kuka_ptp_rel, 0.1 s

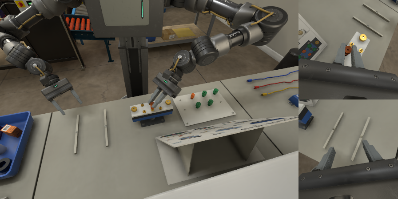R joints 29 66 -49 127 -35 -22 -106, 470 -250 915, 53 55 -65, 71 -71 -1, 72. L joints 83 48 -104 128 -27 -28 -85, 492 116 959, 43 -60 -67, -81 -59 1, 16. Torso joints 763. Camera 867 91 1429, -64 2 -76, 2 100 0

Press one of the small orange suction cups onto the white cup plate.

R: PTP_REL {A1 -0.03, A2 0.03, A3 0.01, A4 -0.06, A5 0.05, A6 0.08, A7 -0.04}
L: PTP_REL {A1 -0.27, A2 -0.13, A3 -0.02, A4 -0.09, A5 0.16, A6 -0.19, A7 -0.21}
L: GRIP(0.2)
